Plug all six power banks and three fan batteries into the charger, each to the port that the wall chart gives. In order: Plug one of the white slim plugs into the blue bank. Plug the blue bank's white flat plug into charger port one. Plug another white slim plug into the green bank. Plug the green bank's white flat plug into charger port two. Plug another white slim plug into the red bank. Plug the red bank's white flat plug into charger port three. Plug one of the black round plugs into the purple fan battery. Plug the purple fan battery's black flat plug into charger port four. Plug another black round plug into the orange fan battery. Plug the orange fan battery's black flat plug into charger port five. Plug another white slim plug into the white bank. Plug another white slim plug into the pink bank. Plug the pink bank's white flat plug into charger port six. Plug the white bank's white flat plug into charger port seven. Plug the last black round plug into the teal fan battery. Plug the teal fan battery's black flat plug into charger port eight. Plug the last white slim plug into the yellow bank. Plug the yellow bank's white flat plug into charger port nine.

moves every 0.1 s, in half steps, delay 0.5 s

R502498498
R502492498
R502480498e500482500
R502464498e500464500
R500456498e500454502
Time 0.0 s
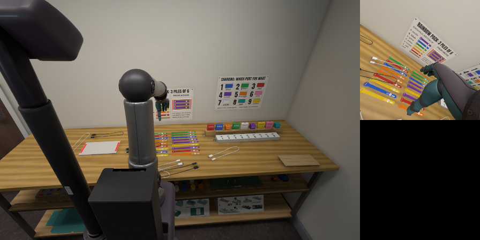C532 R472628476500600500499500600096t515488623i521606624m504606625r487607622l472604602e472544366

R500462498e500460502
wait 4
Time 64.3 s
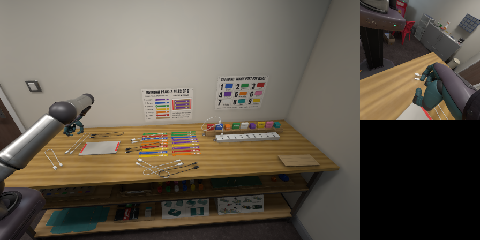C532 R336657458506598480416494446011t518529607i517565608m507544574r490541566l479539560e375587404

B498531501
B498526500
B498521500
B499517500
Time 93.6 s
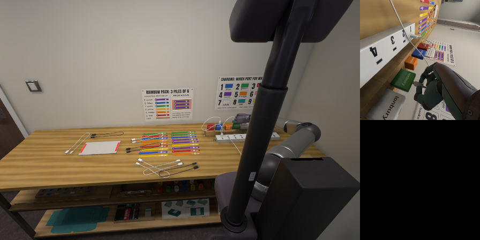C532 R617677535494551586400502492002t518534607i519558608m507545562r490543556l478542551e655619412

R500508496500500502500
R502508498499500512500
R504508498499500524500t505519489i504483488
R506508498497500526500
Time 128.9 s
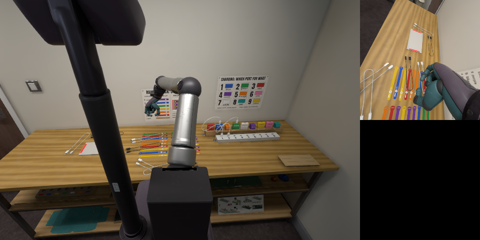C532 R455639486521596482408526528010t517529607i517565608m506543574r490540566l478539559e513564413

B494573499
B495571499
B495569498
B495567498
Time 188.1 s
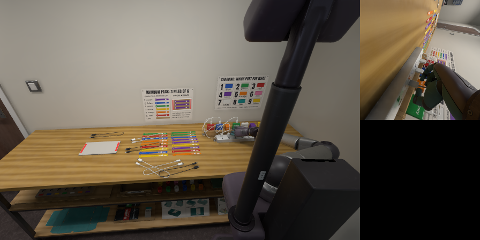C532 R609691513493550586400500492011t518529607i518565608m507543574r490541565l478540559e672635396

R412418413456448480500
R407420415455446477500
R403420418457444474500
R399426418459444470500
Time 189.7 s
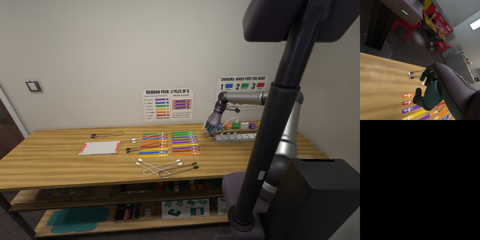C532 R551657463488599509458503409011t518529607i518565608m506543574r490540566l478540559e630581425

R399582440499448454500
R424610450501452454500
R447628457503456455500
R466628465506462461500e371604477
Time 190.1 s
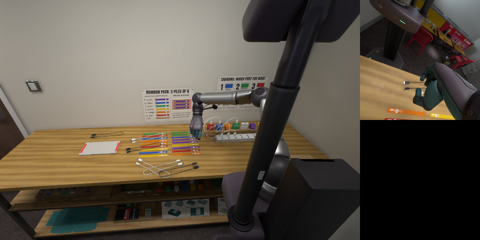C532 R529658453508600502487503401011t518529607i518565608m506543574r490540566l478540559e601583434

R479612472507470467500
R488582479506478477500
R495548488
hold
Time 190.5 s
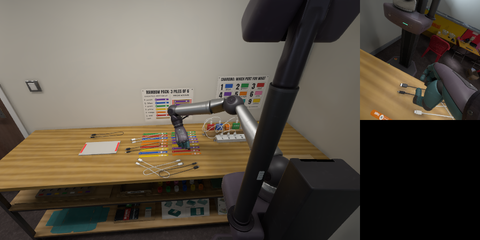C532 R514671444532594507516502401011t518529607i518565608m506543574r490540566l478540559e570593436

hold
hold
hold
hold
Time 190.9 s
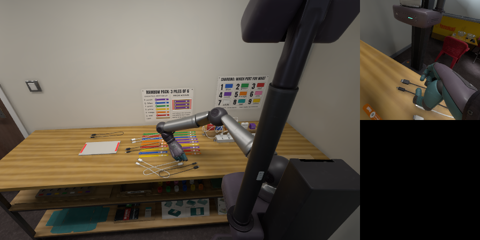C532 R511688441546587516532500405011t518529607i518565608m506543574r490540566l478540559e552608432

hold
hold
R504498498
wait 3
R516508502496500498500
R531518509492500497500t500505498i500495498m500500499r500500499
R552534517487500495500t500502500i500499500m501500500r500499500
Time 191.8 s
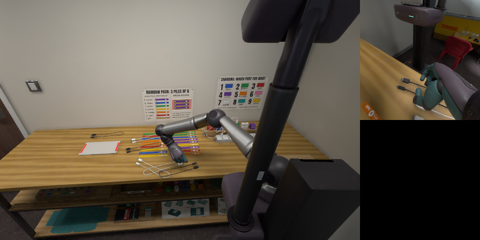C532 R511690441547587517533500406011t518529607i518565608m506543574r490540566l478540559e550610431

R565546523485498495500t500507497i501494497m500500499r500500498l500500499
R569558523483498494500t500499501i500500501m500500501r500500501l500500501
R563566522485498495500t500503498i501495498m500500499r500500499l501500499
R546566515489500495500t500497502i500502502m500500501r500500501l501500501
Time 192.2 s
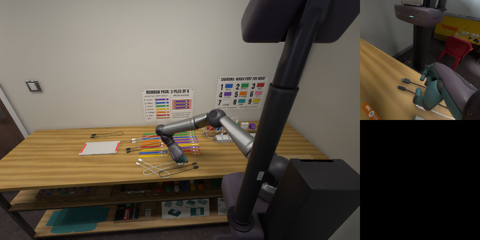C532 R512690441547587516534499406010t518529607i518565608m506543574r490540566l478540559e550610432

R527560509494498497500t500498501
R513540507496494498500
R501522510498488500500
R496508517502480502500
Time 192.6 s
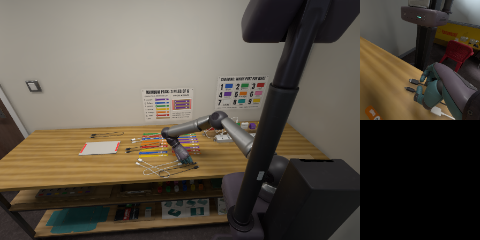C532 R521698444550586509534490406004t518533605i518562607m506543574r490540566l478539559e554615435

R494502523508472503500
R496502519517476508500
R497504510524484514500
R500502502521492512500
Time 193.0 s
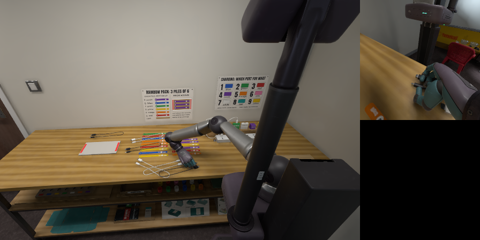C532 R526707446551586506535486408007t518531606i518563608m506543574r490540566l479539560e555622435

hold
hold
hold
hold
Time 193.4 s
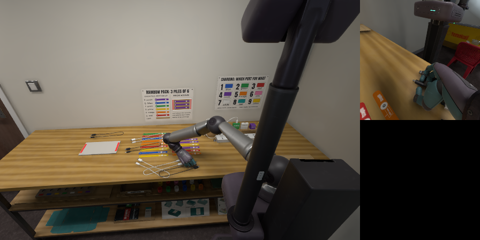C532 R525708450548586517547491412007t518531606i518563608m506543574r490540566l479539560e552622434

hold
Ri499500499
Rt500505500i500495500
hold
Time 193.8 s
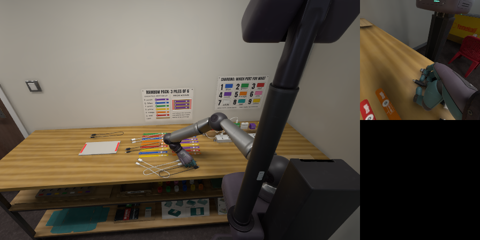C532 R524708450544587525549500413007t518531606i518563608m506543574r490540566l479539560e554617435

Ri501495500
Rt500501500
Rt500504497i501494496m500500499r500500499l500500499
Rt501510493i502488492m500500497r500500497l500500497
Rt501509494i502490494
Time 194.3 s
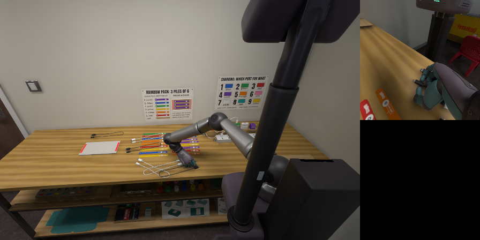C532 R524708450544587525549500413006t518532606i518562608m506543574r490540566l479539560e554617435

Rt501507497i501492497m500500497r500500497l501500497
Rm500500497r500500497l501500498
R502494500m500500497r500500497l500500498
R502488500m500500497r500500497l500500498
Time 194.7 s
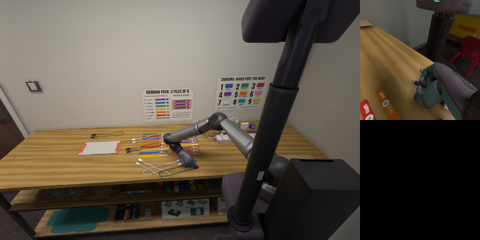C532 R524708450544587525549500413000t518535606i519558608m506543574r490540566l479539559e554617435

R502482500e508496503
R502480498m500500497r500501497l500501498
hold
Rm500500497l500501498
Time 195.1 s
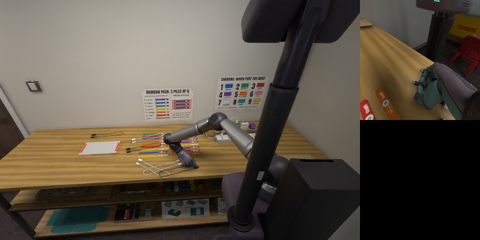C532 R524708450544587525549500413000t518536606i518557608m506543570r490540562l479540556e554617435

Rm500501498r499501498
hold
hold
R496472496500502502500m500501499r500502499l500501499
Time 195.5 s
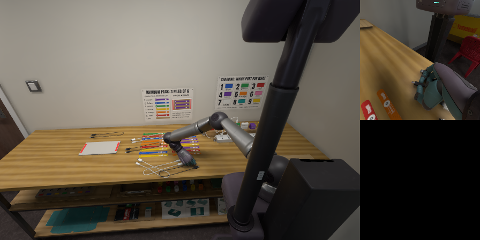C532 R524706451544587525549500413000t518536606i518557608m506543567r491540559l479540553e555616435

R487446493500504504500
R475410489501508508500
R462386484499510514500
R452370479500516520500
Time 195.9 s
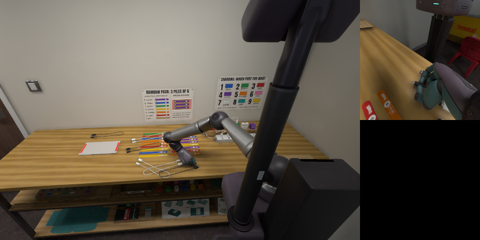C532 R524705450544587525549500413000t518536606i518557608m506544564r490541556l478541552e555616435

R443366476501520526500
R441366474501526532500e535424492
R439364474504528540500t502509495i502491495e546422493
R445362476507532546500t502511494i503489493
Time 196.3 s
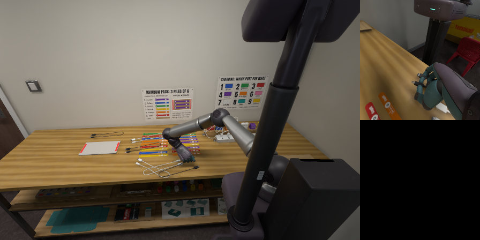C532 R522697450542588524547501412000t518536606i518557608m506545563r490543556l478542551e556611435

R453358477509534549500t502513493i503488492
R468356481513534551500t501515491i500486490
R482352486515534551500t503517489i498485489
R497350490519532548500i503484489
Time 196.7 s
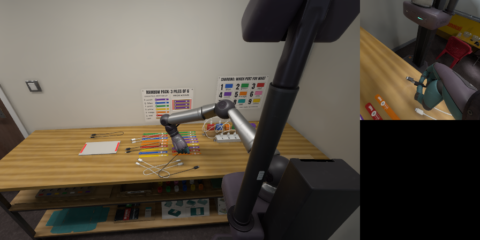C532 R512676446531593520536508407000t518536606i518557608m506545563r490543556l478542551e560598434

R510350495521530546500
R522352500523528544500t503515491i503485491e610410440
R531356507524526540500t502513493i502487492e606418435
R540358516524522534500t502509496i501491495m500500499r500501499
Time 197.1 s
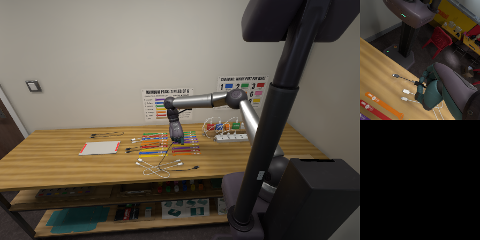C532 R504654443510597522515521403000t517536606i519557607m506545563r490543556l478542551e571584432

R543362524523518528500t502507497i501493496
R546366535521516524500
R549368545518514520500
R554372553516512516500
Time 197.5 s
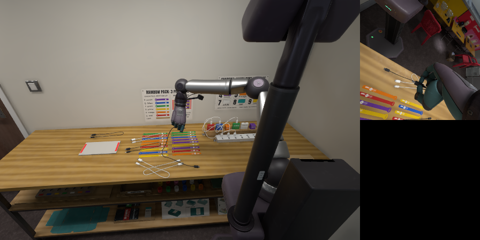C532 R504630443490594533492533406000t518536606i519557608m506545563r490543556l478542551e588567424

R562378556515510512500
R578390550515512508500t501509495i502491495m500500501r500499501
R597404540515516507500t501511494i502490494
R619426522512520503500t501509495i502491495e559474431
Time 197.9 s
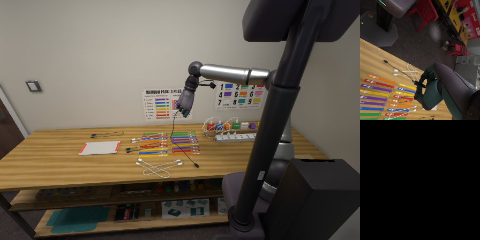C532 R510608448480586546476541412000t518536606i518557608m506545562r490544555l478542551e602556413

R633448506510522499500t501507496i501493496e568474417
R642468493508524497500e571474406
R645480485508524495500t501508496i501492495e566476399
R645486481505526493500t502510495i502491494e562482397
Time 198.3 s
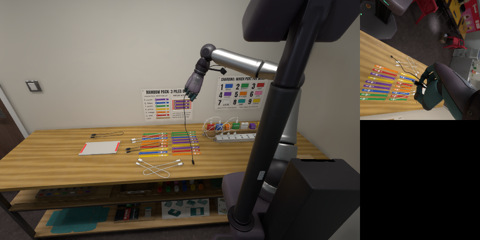C532 R520589457477581555468547418000t518536606i519557608m506545562r490543556l478542551e608552406

R647488479505526493500t502512493i503489493
R647490481505526491500t502514492i503487492
R647490481505526491500t502515491i501485490
R647490481505526491500t503517490i498484489
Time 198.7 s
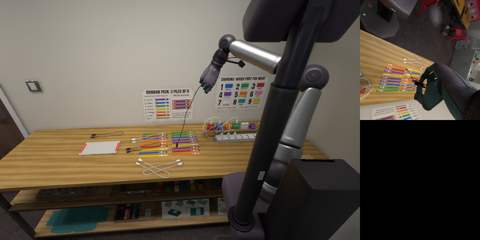C532 R541581459483577561458551425000t518536606i519557608m506545563r490543556l478542551e618548394

R647490479505526493500i503484489
R647490479503526494500
R647488479503526492500e542518435
R647488481503526492500e534518438
